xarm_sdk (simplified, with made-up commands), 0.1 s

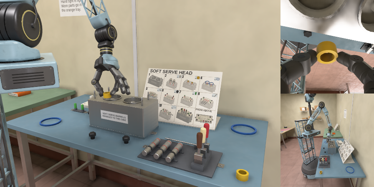R 392 195 210, -13 -33 -94, 79 -60 11, 31, tips 0 -28 175, 30 94 176, 0 26 177, -30 95 177. Base. Camera 147 -847 486, 36 90 -26, 93 -38 -3
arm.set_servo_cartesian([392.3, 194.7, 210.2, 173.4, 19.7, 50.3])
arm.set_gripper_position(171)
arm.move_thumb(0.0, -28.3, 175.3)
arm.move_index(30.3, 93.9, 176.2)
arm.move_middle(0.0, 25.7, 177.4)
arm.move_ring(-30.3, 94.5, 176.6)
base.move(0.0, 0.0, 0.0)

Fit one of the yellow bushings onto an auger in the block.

arm.set_servo_cartesian([398.3, 204.9, 211.1, 173.4, 19.8, 59.8])
arm.set_gripper_position(87)
arm.move_thumb(0.0, -8.3, 168.3)
arm.move_index(30.3, 94.8, 176.1)
arm.move_middle(0.0, -5.3, 164.4)
arm.move_ring(-30.3, 94.4, 176.7)
